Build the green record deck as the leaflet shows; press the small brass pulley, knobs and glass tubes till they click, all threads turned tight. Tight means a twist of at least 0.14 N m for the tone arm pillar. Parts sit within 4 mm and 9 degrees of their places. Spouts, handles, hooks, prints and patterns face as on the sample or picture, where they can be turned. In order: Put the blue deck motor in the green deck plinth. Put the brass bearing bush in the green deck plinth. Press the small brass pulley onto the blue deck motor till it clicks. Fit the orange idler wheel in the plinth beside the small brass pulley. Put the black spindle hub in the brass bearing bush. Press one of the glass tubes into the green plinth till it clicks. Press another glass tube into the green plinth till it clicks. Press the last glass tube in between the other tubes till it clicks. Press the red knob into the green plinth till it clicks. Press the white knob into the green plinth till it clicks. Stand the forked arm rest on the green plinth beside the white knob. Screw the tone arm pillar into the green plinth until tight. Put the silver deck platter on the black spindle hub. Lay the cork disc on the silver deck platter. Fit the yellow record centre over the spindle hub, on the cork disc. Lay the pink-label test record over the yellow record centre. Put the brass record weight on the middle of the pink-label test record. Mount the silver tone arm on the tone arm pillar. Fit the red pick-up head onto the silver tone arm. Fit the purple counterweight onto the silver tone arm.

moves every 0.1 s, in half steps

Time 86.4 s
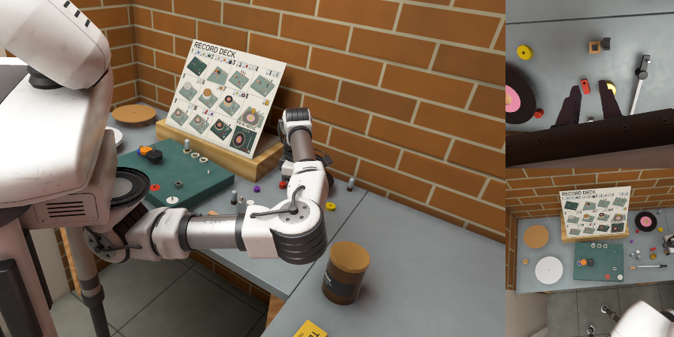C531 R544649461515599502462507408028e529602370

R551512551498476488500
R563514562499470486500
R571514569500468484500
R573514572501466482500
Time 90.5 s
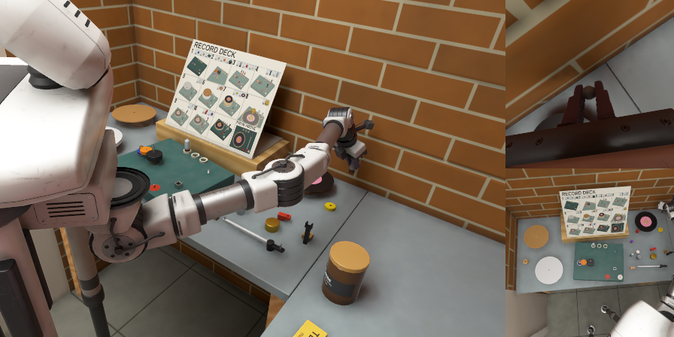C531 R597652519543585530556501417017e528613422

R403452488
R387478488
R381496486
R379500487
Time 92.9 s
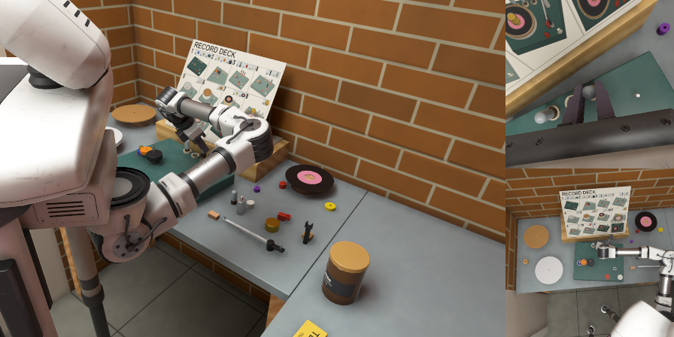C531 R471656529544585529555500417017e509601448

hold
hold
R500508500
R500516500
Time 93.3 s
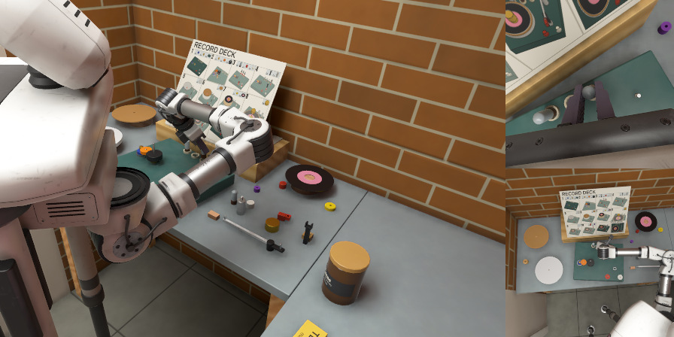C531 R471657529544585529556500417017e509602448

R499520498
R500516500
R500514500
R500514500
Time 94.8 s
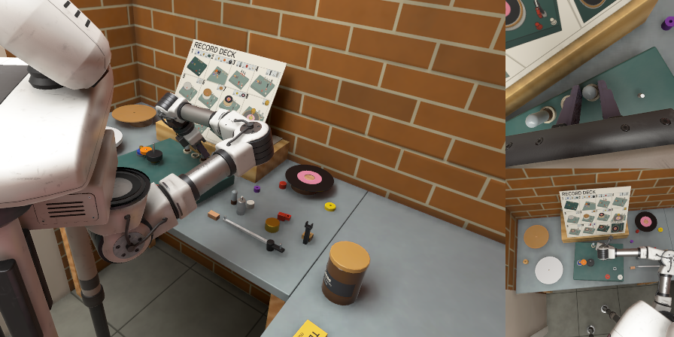C531 R471660529544585529556500417023e509603449

hold
hold
hold
R500474500
R502446496498500501500
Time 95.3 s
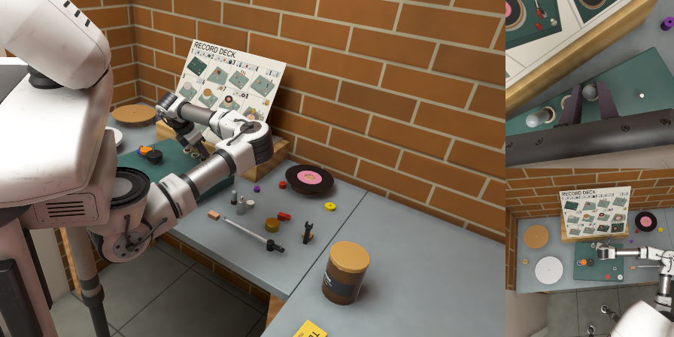C531 R471658529544585529555500417023e509603448

R514428479496504508500
R530434455493508516505
R550458431488512523500
R560486413485514530500
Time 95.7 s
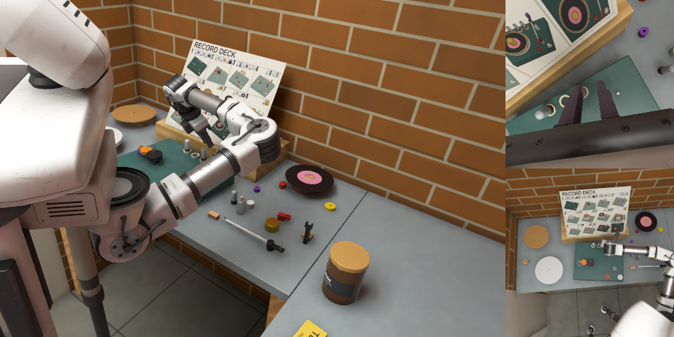C531 R476646521536590523552501414023e515598440

R566502403484518531500e567532408
R567506402482518532500
R566508403481516534500e549520399
R565514406482516532500e540506390
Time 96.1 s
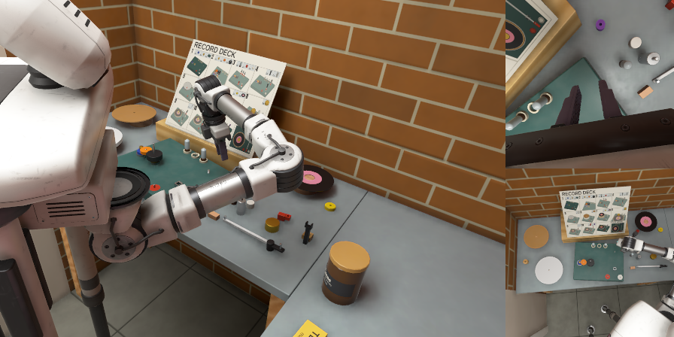C531 R489646502516598509541502409028e526604420

R557536415484516528500
R546562432488514523500
R527572460491508515500
R512564483
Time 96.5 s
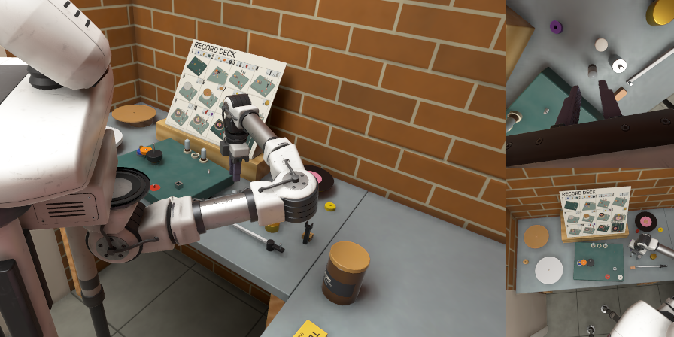C531 R499656488501600500532500405028e532610404

R502536496498500501500
R500514497
hold
hold
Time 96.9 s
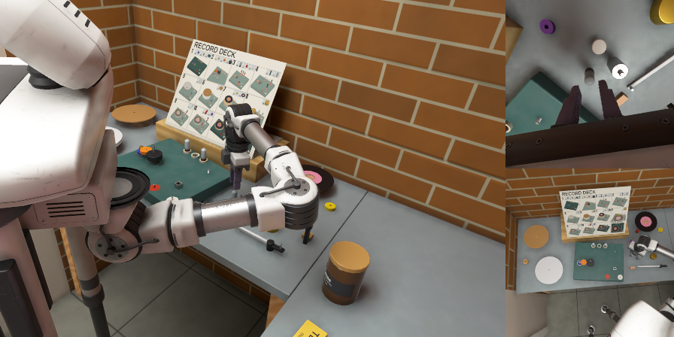C531 R499661487500600500532500405028e532612403

R501520502
R501540502
R500546500
R500538500
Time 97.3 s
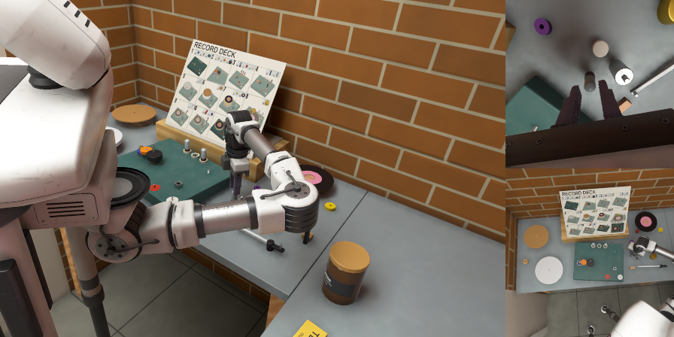C531 R499667487500600500532500405028e533615403

R500534500
R501530502
R500520500
hold
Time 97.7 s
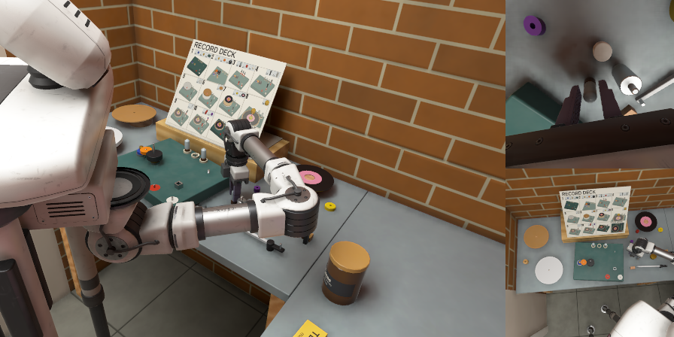C531 R499673487500600500532500405028e533618403

hold
R500500500500500500472
hold
hold
hold
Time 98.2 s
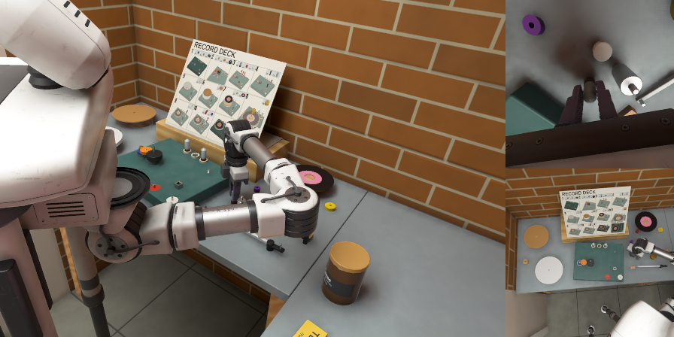C531 R499673487500600500532500405018e533618403

hold
hold
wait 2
R500476500
R500450500
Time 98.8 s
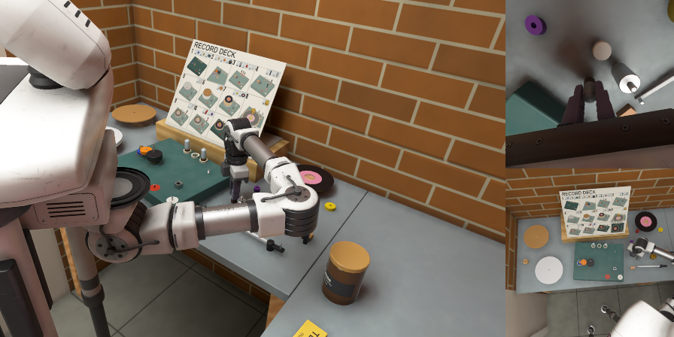C531 R499670487500600500532500405017e533617403

R500420500e496466501
R500402503e492458506
R493394508500502500500e489450514
R485396517500506500500
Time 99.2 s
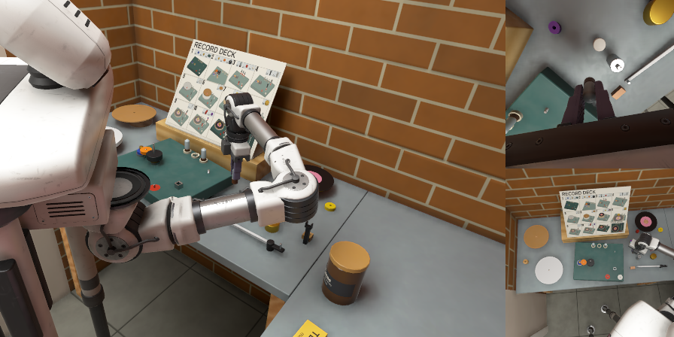C531 R498651488500600500531500405017e532609404

R469412538500512500500
R454432558500518500500
R441460576500522500500
R436482583500526500500
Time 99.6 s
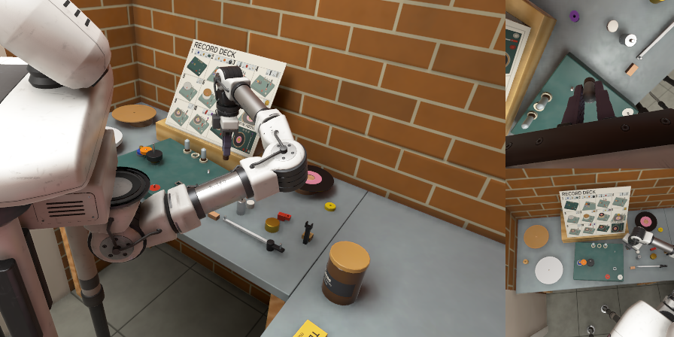C531 R488639500500600500519500402017e526599417

R433496585500526500500
R431500587500526500500
R431500587500528500500e446496590
R431502587502528499500
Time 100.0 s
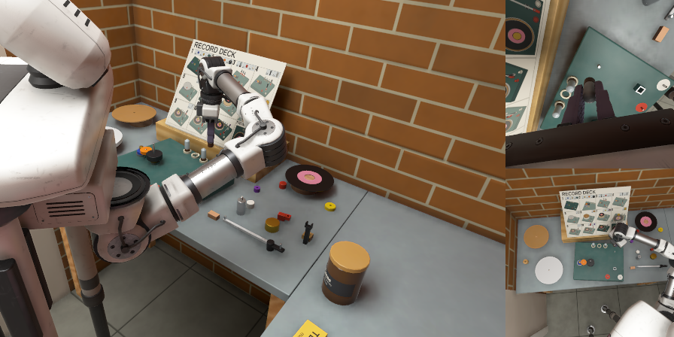C531 R475638518500600499499499400017e516596436

R434512584503526500500
R436524580503524500500
R449552567502522499500
R462574551502516499500
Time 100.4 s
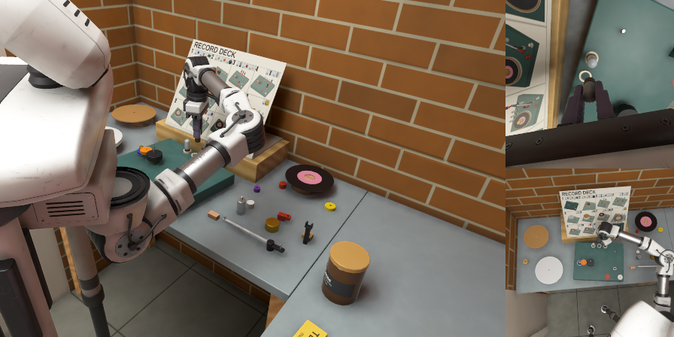C531 R463645533500600499483499401017e504598452

R479576528
R493560511501502502500
R498534501
hold
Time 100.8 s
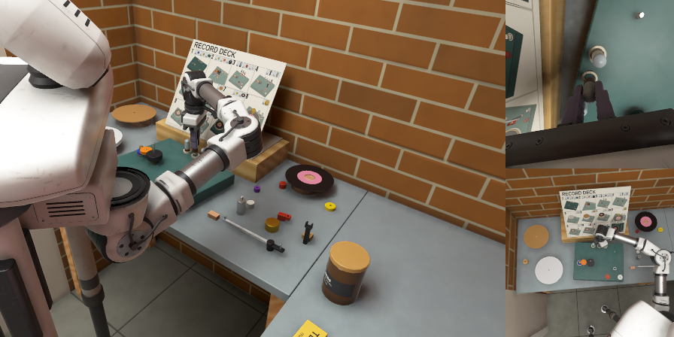C531 R461656536499600500481500402017e503603455

hold
hold
R502508499
R502516499
R501520502497500500500
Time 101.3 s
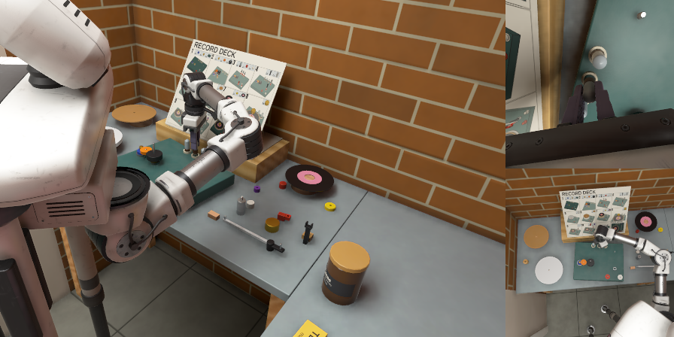C531 R461657536499600500481500402017e503604455

R500518500
R500516500
R500516500
R500516500
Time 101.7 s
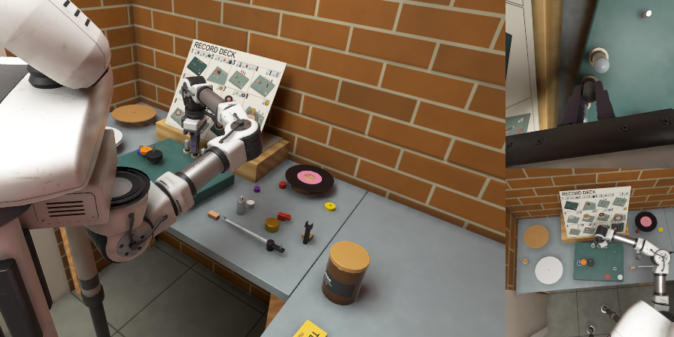C531 R461660536499600499481499402017e503606456

R500518500
R500520500
hold
hold
R500508500498500501510
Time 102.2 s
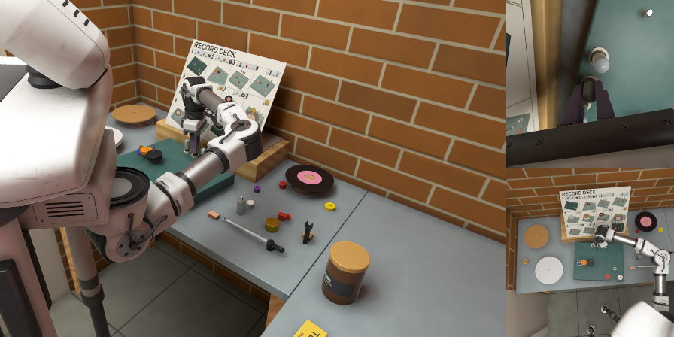C531 R461661536500600500481500402017e503606456

R500500500498500501507
R500498500
R500496500500500500500
hold
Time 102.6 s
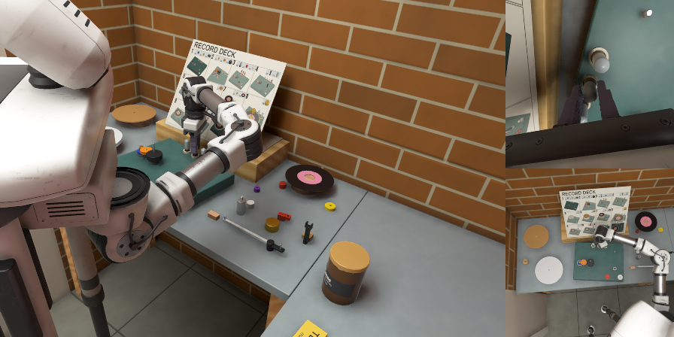C531 R461660536499600499481499402024e503606456

hold
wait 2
R500472500
R505448496500500500510
R530442476501496494500
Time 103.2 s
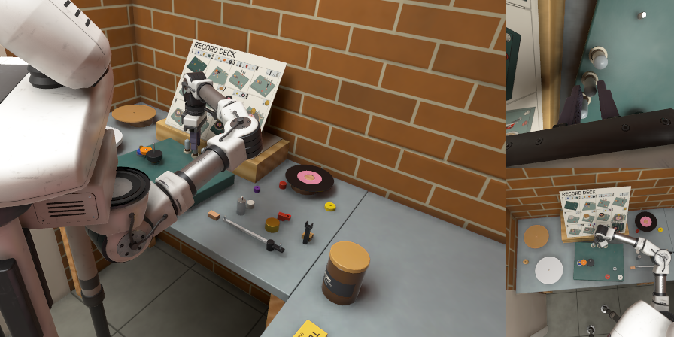C531 R461655536499600499481499402024e503603455

R560458454500492487500
R585478436499490483500e548476438
R596492431498488481500e553482429
R602502433499488480500e552486427
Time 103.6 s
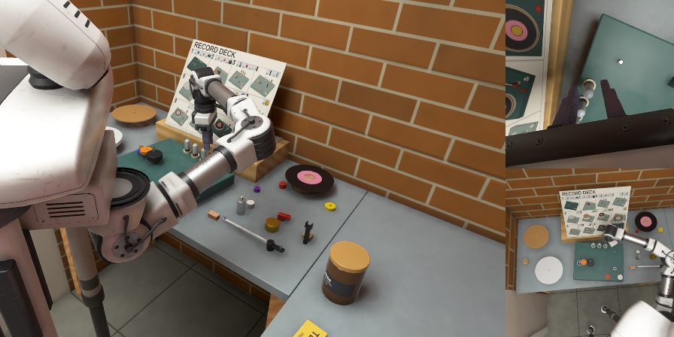C531 R476650524510600500487501401034e511598444

R609500440499488480500
R614502454499490480500
R620502470498490481500
R622502486498490481500
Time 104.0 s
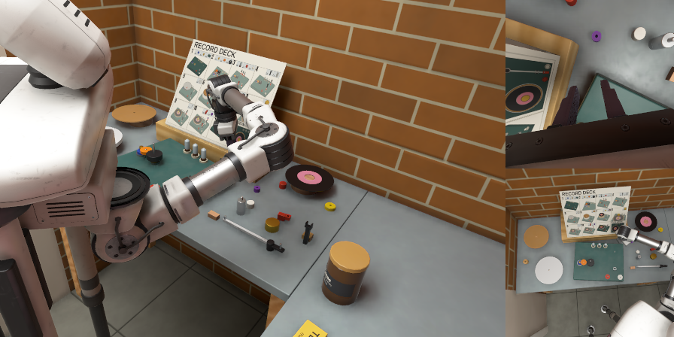C531 R499650514523597501495502400034e519595430

R623500496498490481500
R623502503499490483500
R620510506500490484500
R607536506500490484500
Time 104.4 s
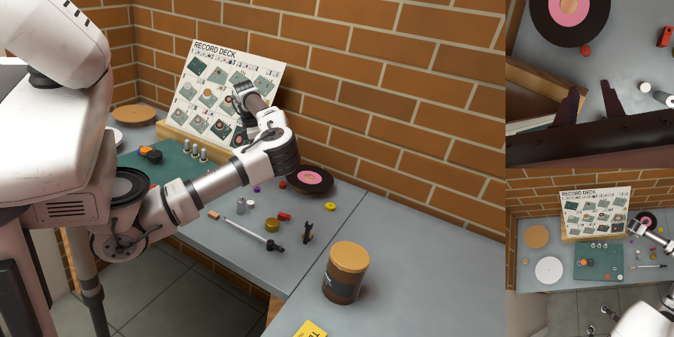C531 R524651514534594502503501400034e522595424

R587562506500492487500
R553572506
R523564502500498497500
R504538502
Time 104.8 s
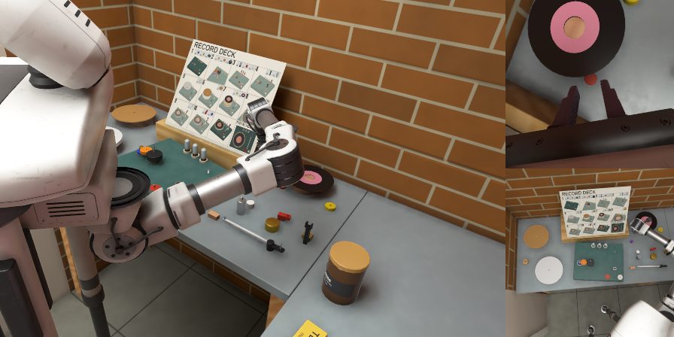C531 R537663515539592503506500400034e524602424

R500514500
hold
hold
R508520501
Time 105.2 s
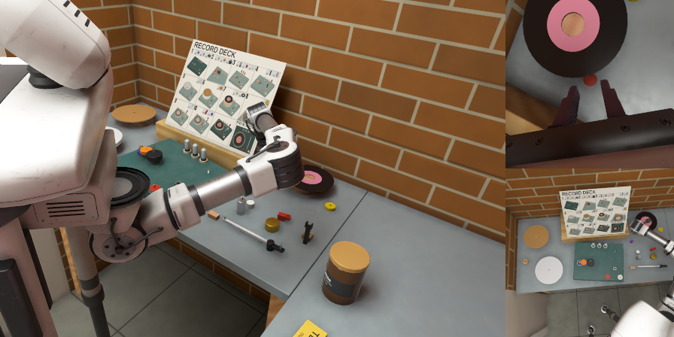C531 R537665515540592503507500400034e525602424

R516540500
R518546501
R517538502
R515532503
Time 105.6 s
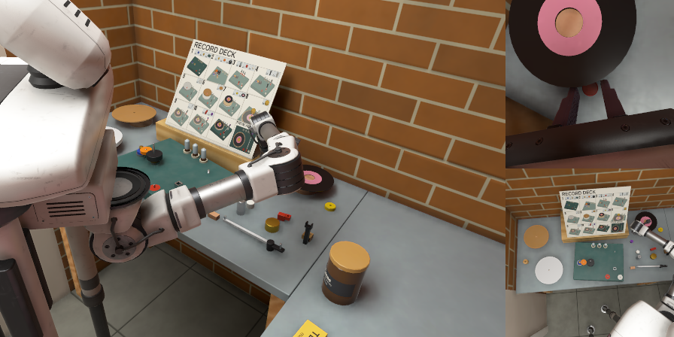C531 R541674515540592503506500400034e526606424

R513530500
R508520501
hold
hold
R500500500500500500466
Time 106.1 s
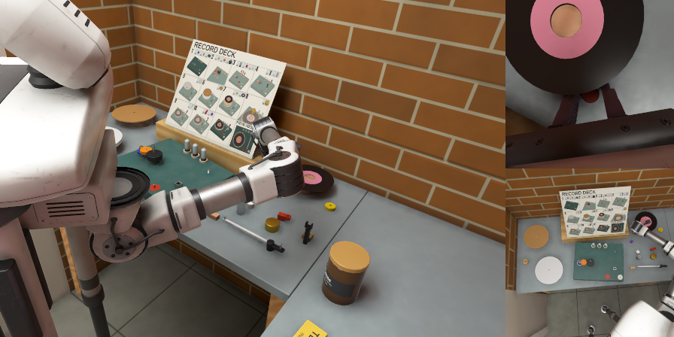C531 R542677515540592503506500400034e526609424

hold
hold
hold
hold
hold
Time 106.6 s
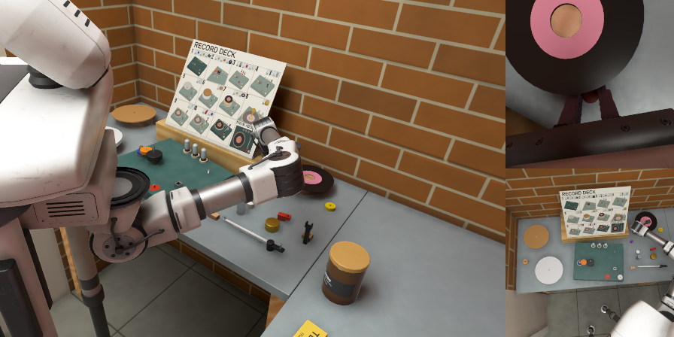C531 R542677515540592503506500400023e526609424

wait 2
R494498489
R486498480
R484498474
R484498474
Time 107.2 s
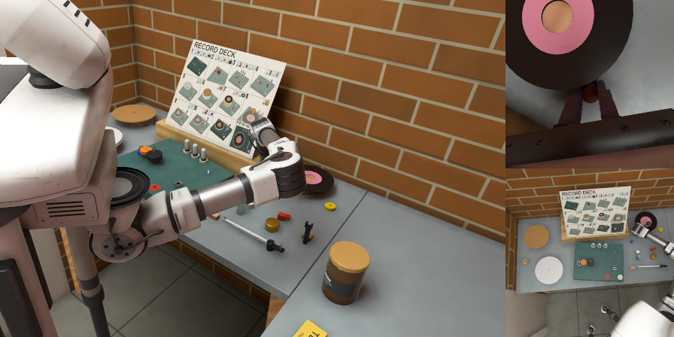C531 R540677512540592503507501400023e527608422

R486498476
R485494479
R490476485
R492452493
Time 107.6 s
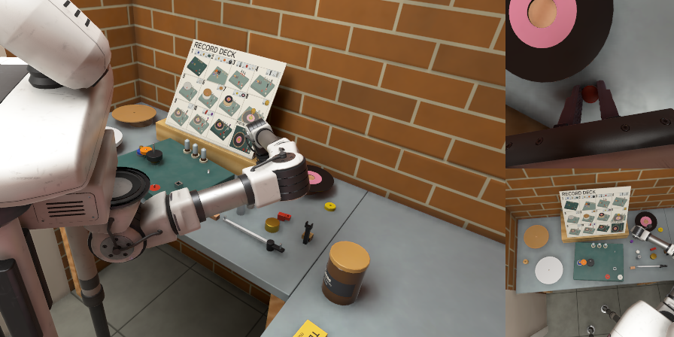C531 R537675508540592503506500400023e528606418

R479426496500494500500
R460414491500488500500
R432428483500480500500e496466475
R411454479500472500500e505498478
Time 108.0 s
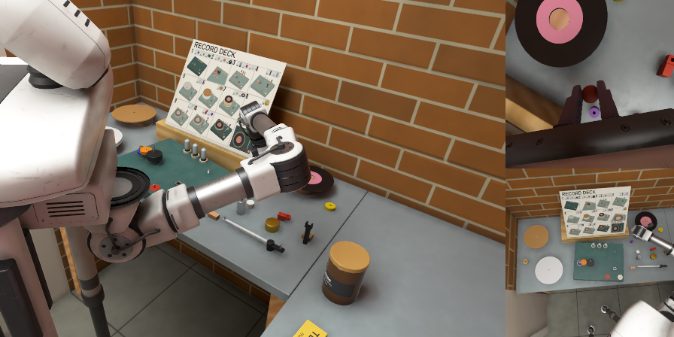C531 R529660506540592507514501401023e526598414

R396480476500468500500e507512487
R392492477498468501500e505508493
R387500475498466501500
R389502474498466501500
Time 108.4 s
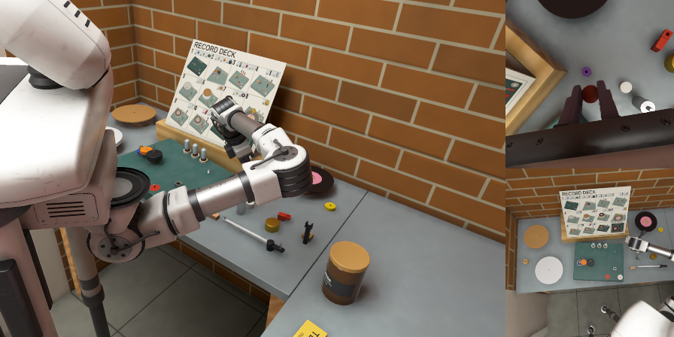C531 R508657501538591515537500407023e527599412

R389502474500466500500
R389502474498466501500
R387500475498466501500
R387500475498466501500
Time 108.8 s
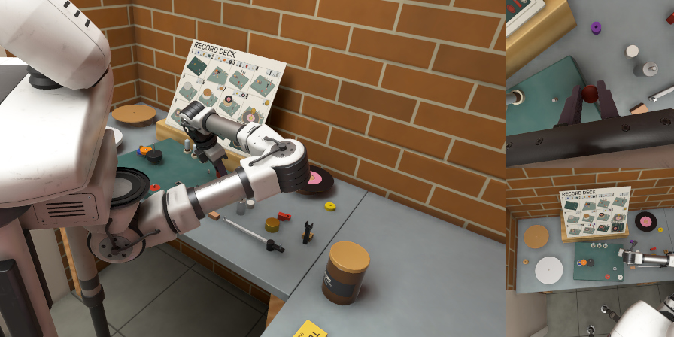C531 R485657496533591523558500418023e526597415

R387500475500466500500
R389502474500466500500
R389502474498468501500
R389502474498468501500e475502559
